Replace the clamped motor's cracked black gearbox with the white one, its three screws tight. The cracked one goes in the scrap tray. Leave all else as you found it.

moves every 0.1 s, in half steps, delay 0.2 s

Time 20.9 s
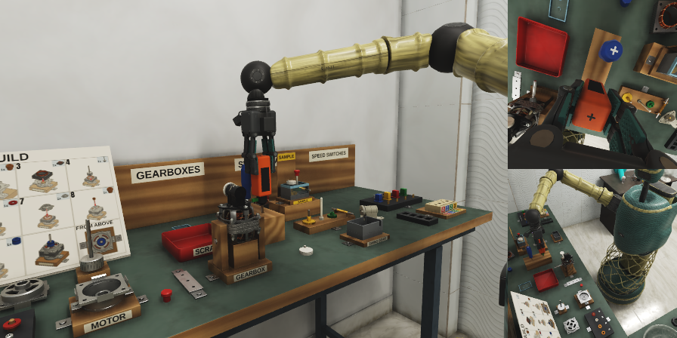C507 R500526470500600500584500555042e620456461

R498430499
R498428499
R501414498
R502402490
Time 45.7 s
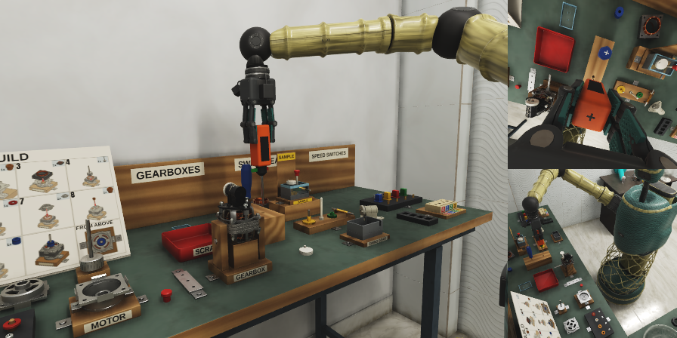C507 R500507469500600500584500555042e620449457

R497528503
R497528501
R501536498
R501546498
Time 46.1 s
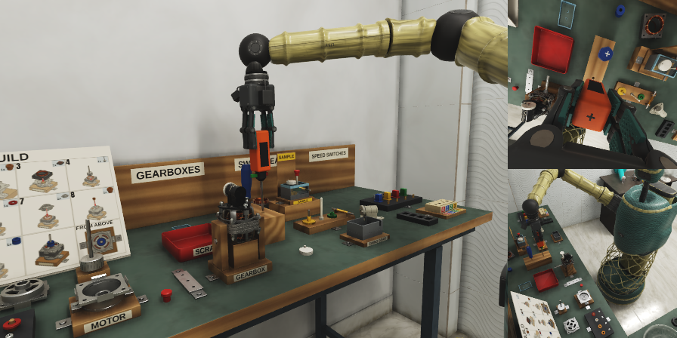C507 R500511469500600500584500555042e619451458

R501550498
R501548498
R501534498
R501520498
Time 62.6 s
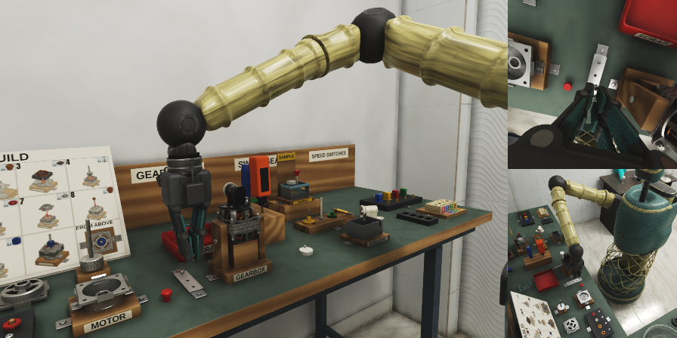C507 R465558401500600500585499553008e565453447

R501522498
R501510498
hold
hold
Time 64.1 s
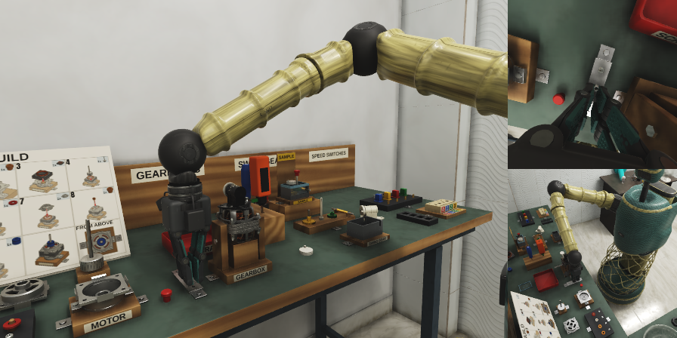C507 R464568403500600500584500554008e563459448

R500508500
R500508500
R500510500
R500512500
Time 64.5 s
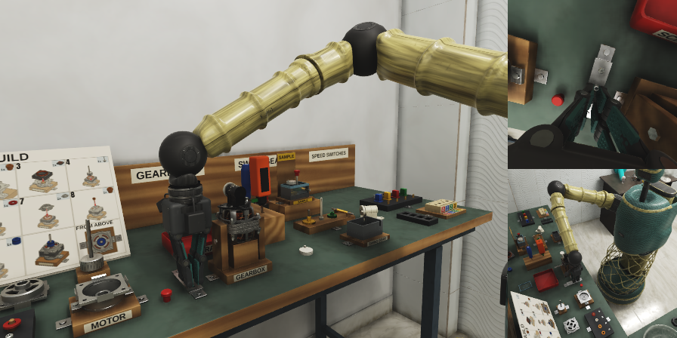C507 R464569403499600500584500554008e562459448

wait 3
R500510500
R500508500
R498506499
R499504502
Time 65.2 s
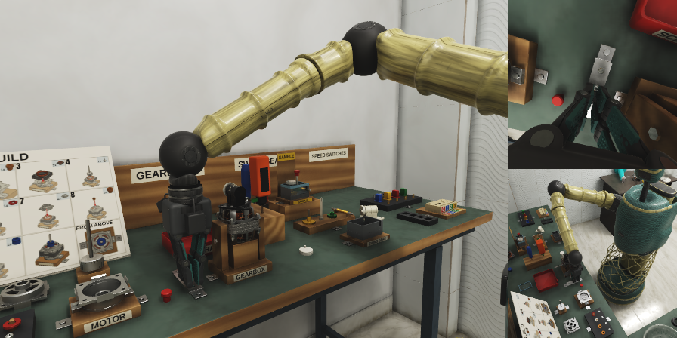C507 R464569403499600501584500554008e562459448

hold
R502504501
R503506499
R503504497
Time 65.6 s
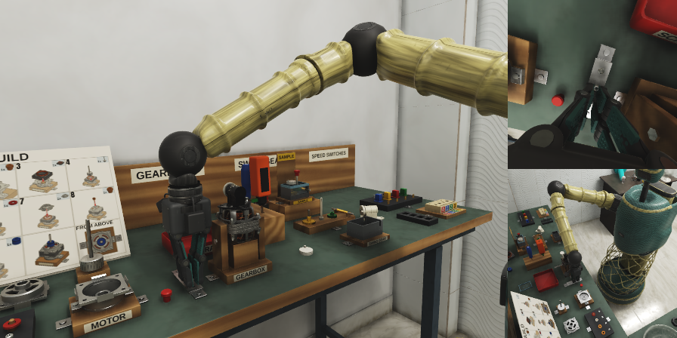C507 R464569403499600500584500554008e562459448

hold
R501504498
R498502499
hold
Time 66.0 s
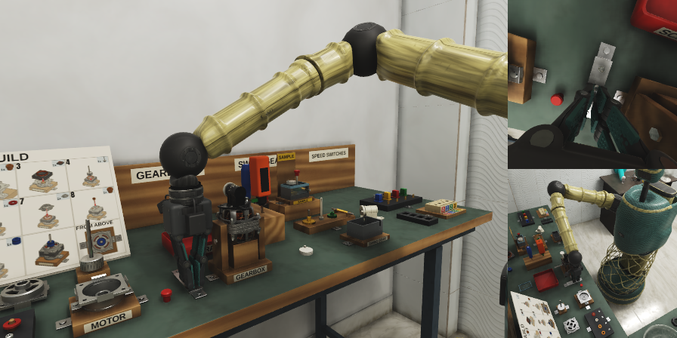C507 R464570402500600500584500554008e562459448

R498502499498500499500
R500504500496498499500
R501506498
R501504498499500497500
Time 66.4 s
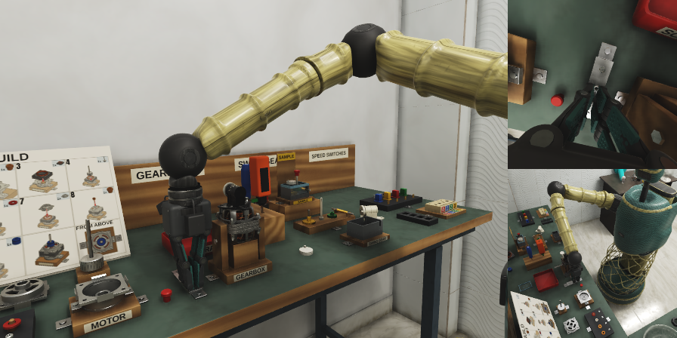C507 R464570402500600499584500554008e562460448

R501506498497500497500
hold
R501508498496500499500
R501506498
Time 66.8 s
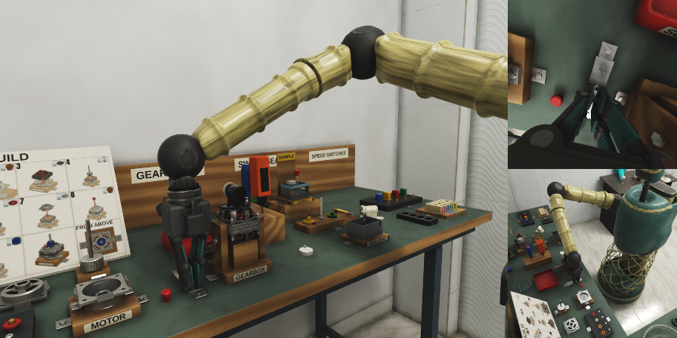C507 R464570402501600498584500554008e562461448

hold
R501504498
R500500500500500500500
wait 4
R500500500500500500510
hold
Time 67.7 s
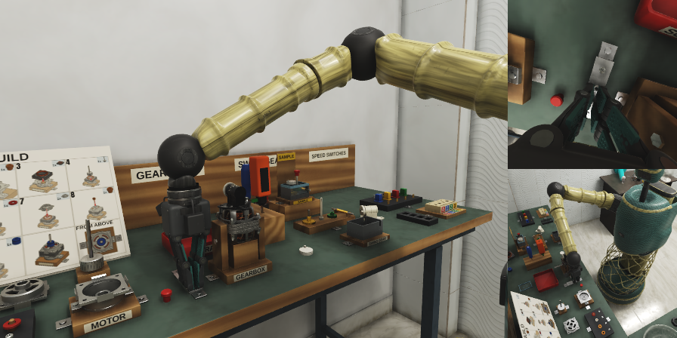C507 R464570402502600497584500554008e562461449

hold
hold
hold
R501486498
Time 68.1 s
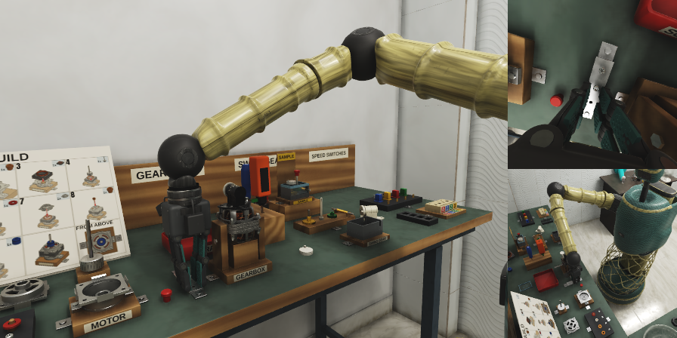C507 R464570402502600497584500554018e562461449

R501466498
R498440499
R498418499
R502396501500498500500
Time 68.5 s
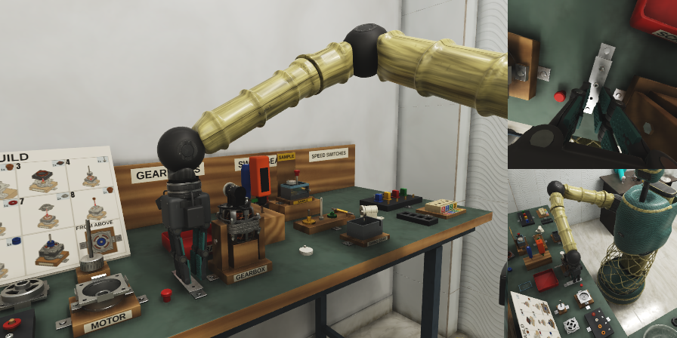C507 R464565402502600497584500554018e563460448

R504382501500492500500
R507376505500480500500
R512376509500468500500
R521390517500456500500
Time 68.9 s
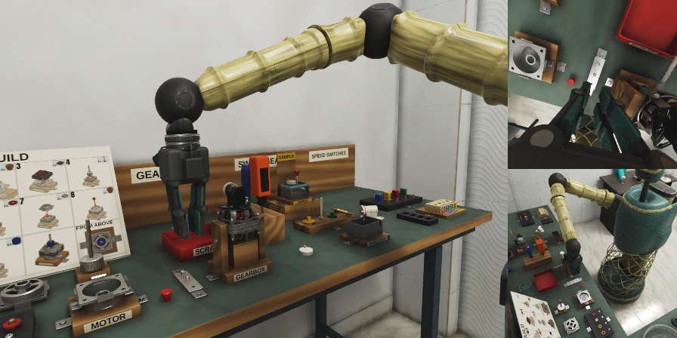C507 R465542403501600497581501558018e570450447

R531408525500444500500e549492513
R544442536500436500500e556512526
R555476547500428500500e563528535
R561496552502424501500e569534538
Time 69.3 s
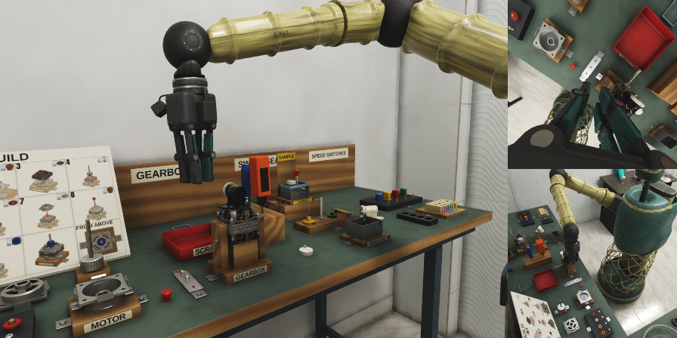C507 R470519407501600498555501584018e580444447

R563500553501424503500e572538537
R561500552500426500500e570540534
R559500551500426500500
R553502546500434500500
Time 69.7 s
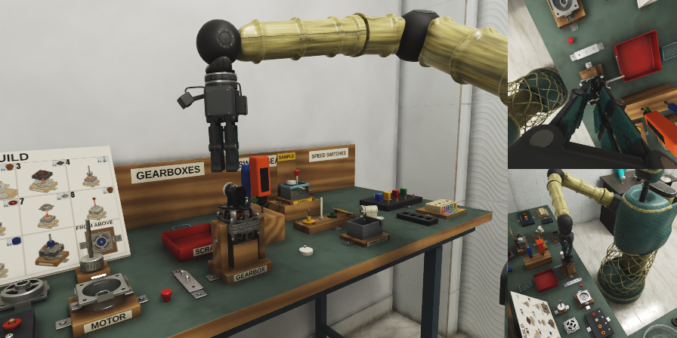C507 R484517419500600500501500600018e595451456

R547502540500442500500
R535518526500456500500
R519542516500470500500
R506558507500484500500
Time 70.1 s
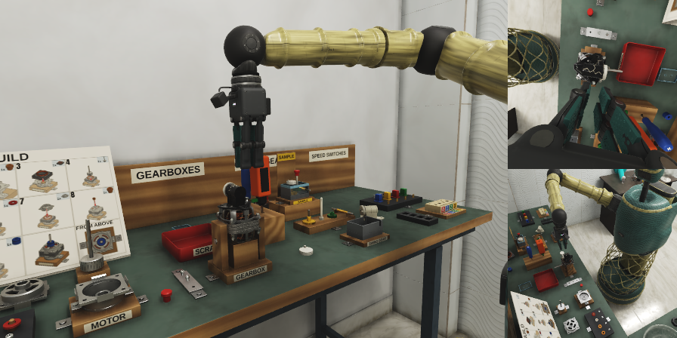C507 R495518429500600500455500589018e609458461

R496560499
R495548496
R495532496
R499516497
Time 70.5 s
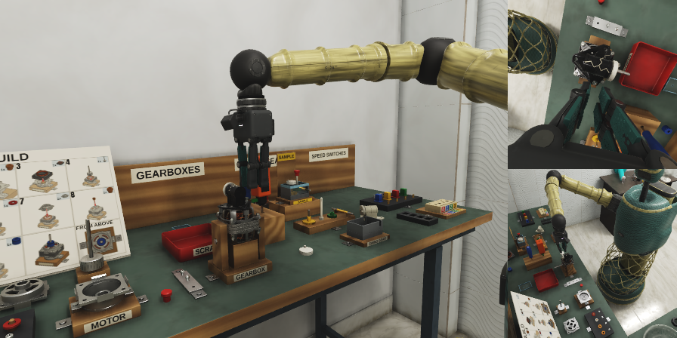C507 R496530430500600500446500584018e612464463

hold
hold
hold
hold
hold
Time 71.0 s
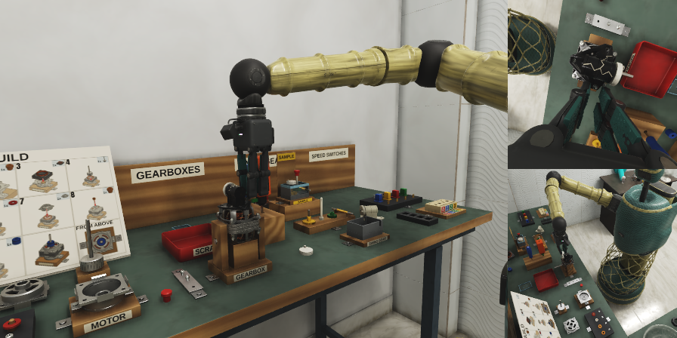C507 R496533430500600500446500584018e611466464

hold
R500508500
R500516500
R500516500
R501510498
Re499508502
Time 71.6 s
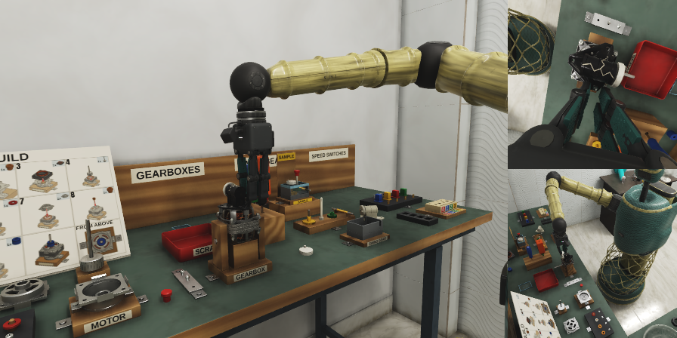C507 R496535430500600500446500584018e611466464

R501504498501500498491
R500504500501500498491
R500504500500500500491
R498502499500500500491
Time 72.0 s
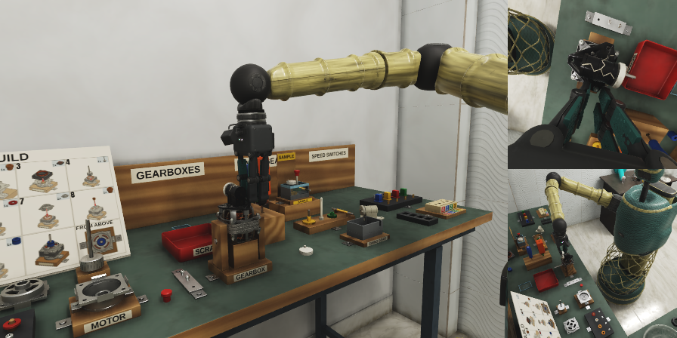C507 R496536430500600500446500584015e610467464

hold
hold
R500500500
R500488500
R500470500
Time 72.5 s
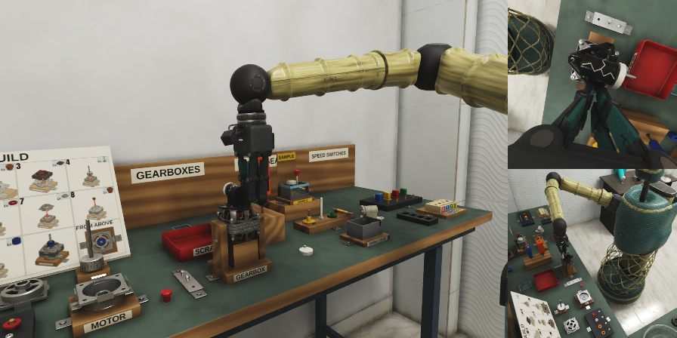C507 R496536430500600500446500584008e610467464

R502450501
R504438501500502500500
R498440493500510500500
R488452480500524500500
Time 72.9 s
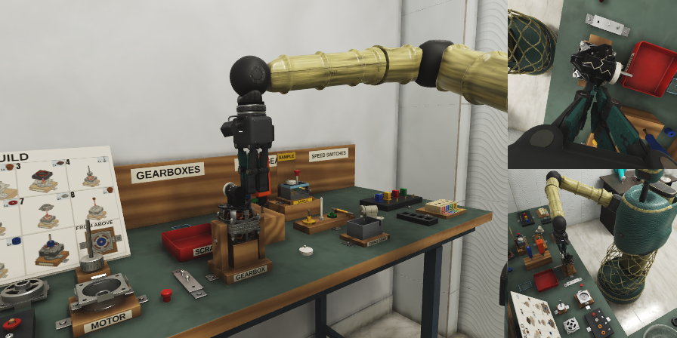C507 R496530430500600500446500584008e611465464

R471474463501542498500e465470486
R459492445501558498500e446474485
R453500434500568500500e438466478
R450500431500574500500e436458473
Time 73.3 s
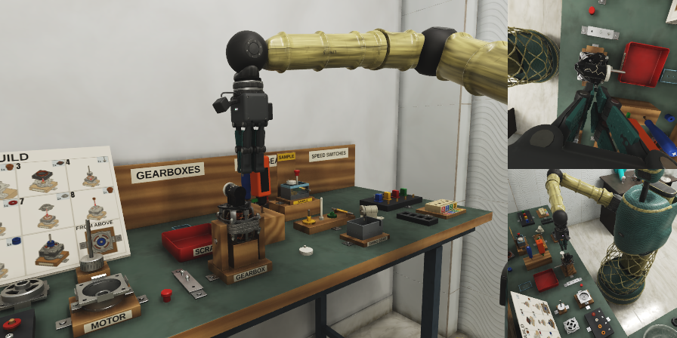C507 R494520426500600500463500593008e608458461

R449498428502576501500e431456467
R447502428502576501500
R449506433500574500500
R451518438499574502500
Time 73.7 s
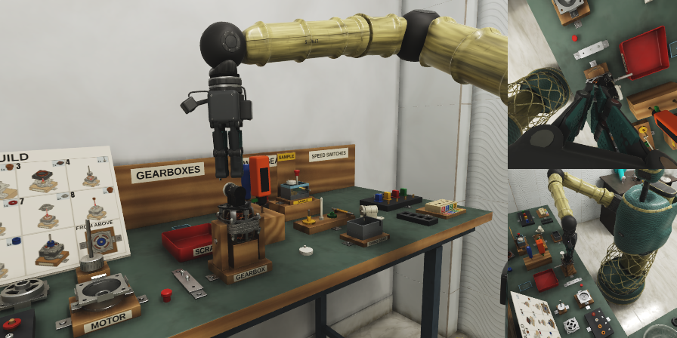C507 R483520410501600500517499599008e594449455

R461554452499566502500
R470590467499558502500
R479614483499546502500e449528497
R487620490500536500500e454538503
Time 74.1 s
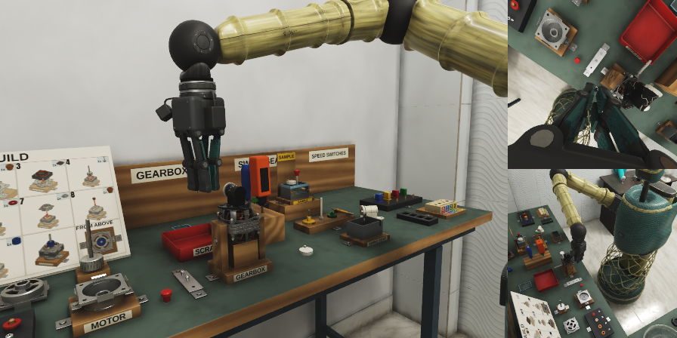C507 R473526397501600500566499576008e579442446

R494616493500522500500e458544507
R499604497
R500586500499502502500
R502566501
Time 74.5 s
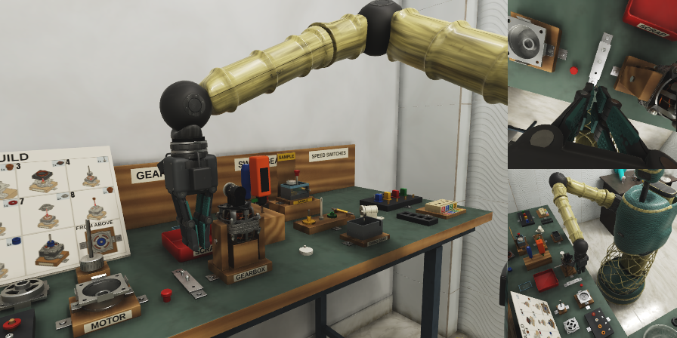C507 R469551394501600500584499555008e568450446

R502544501
R501526498
R501512498
hold
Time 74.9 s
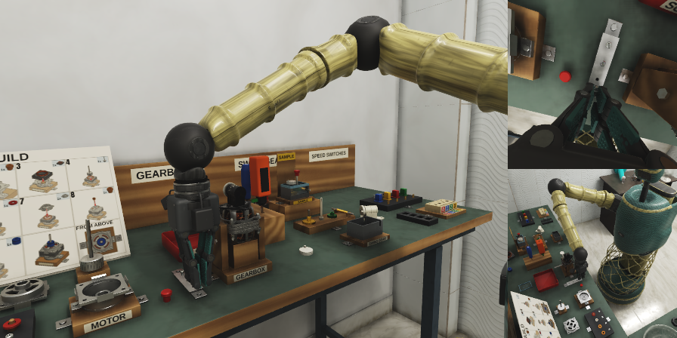C507 R469566394500600500584500554008e563456447

hold
hold
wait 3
R495500507
R492500514
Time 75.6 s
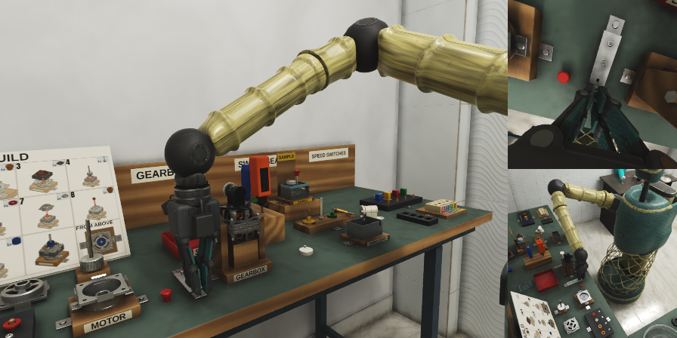C507 R469568394500600500584500554008e563457447

R493502512
R496504505
R497504501
R500506500
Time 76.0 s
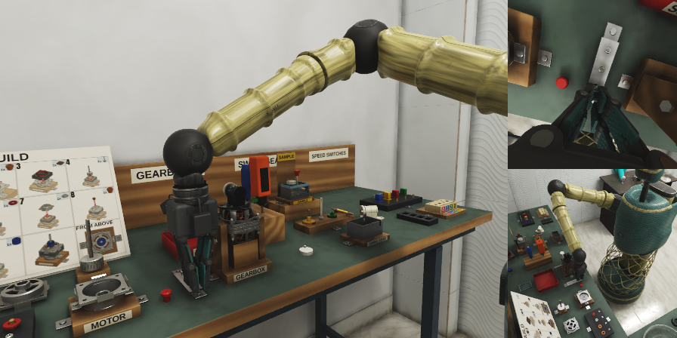C507 R468568396500600500584500554008e563458447

R500506500
R501508498
R501508498
R500508500
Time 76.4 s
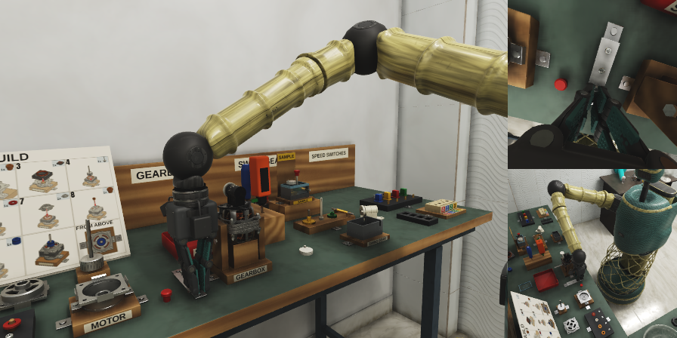C507 R468569396500600500584500554008e563458448

hold
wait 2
R498500499500500500510
hold
hold
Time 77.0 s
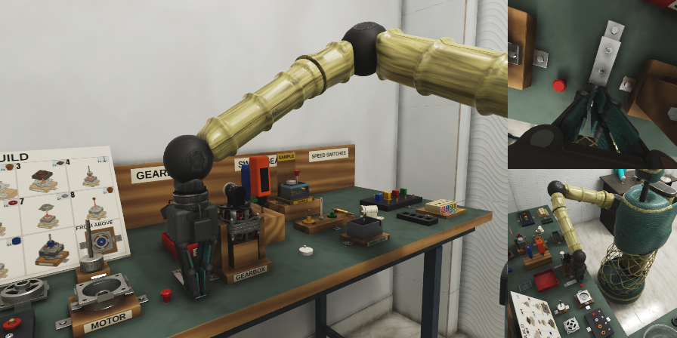C507 R468571396500600500584500554008e562459448

R501500498
R501490498
R501474498
R500454500
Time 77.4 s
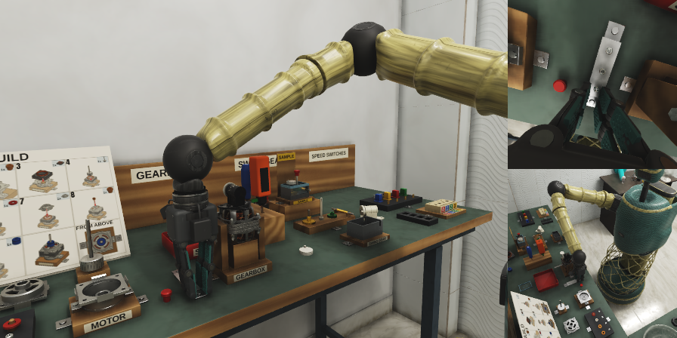C507 R468571396500600500584500554018e562459448

R500436500
R501418503502500501500
R503400503504500501500
R509390505507500503500
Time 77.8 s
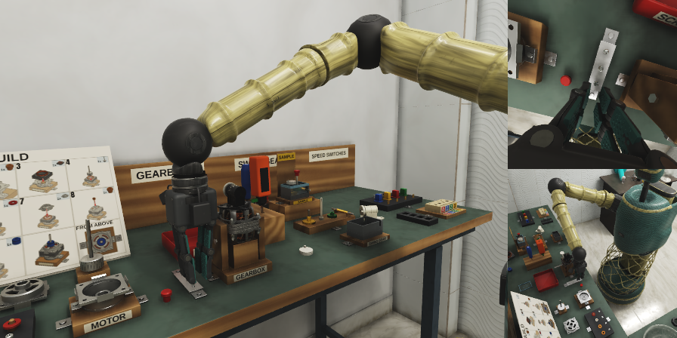C507 R468561396500600500584500554018e565454447

R516388513514500508500e551436484
R525392518523500513500e562430479
R534398524528500517500
R540418529535500520540
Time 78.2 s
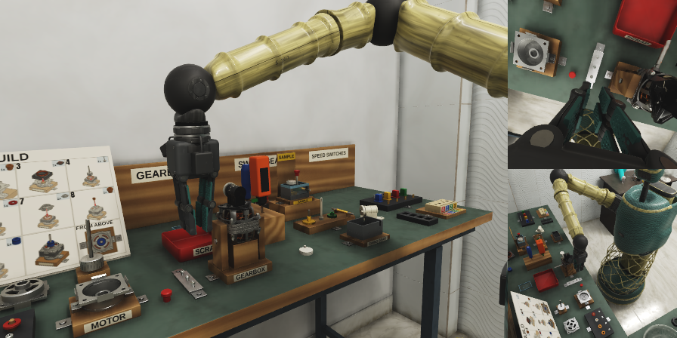C507 R470538398496600506584500554018e574441444

R548448536542500525540
R551480539546500526540
R551504539546500526534e542460474
R545518533540500524500
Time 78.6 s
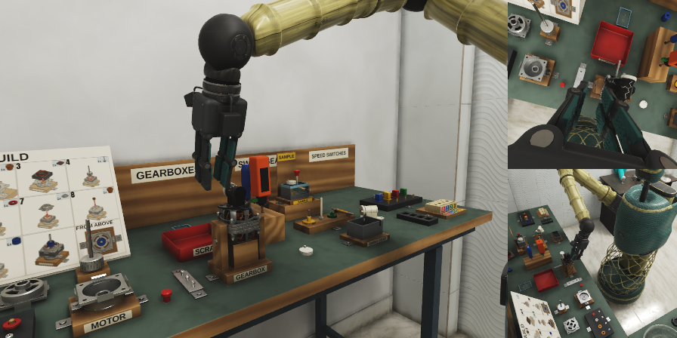C507 R479520405480593531584500554036e591425437

R537526527533500519500
R525524518523502513500
R515516510514502508500
R509508505509500504500
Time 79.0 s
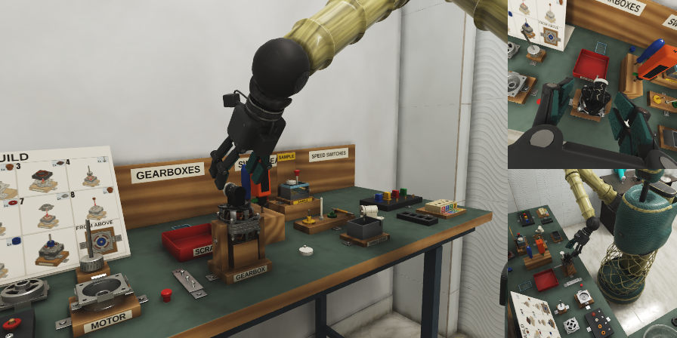C507 R489523412463574556584500554070e598419434

hold
hold
R500502500
hold
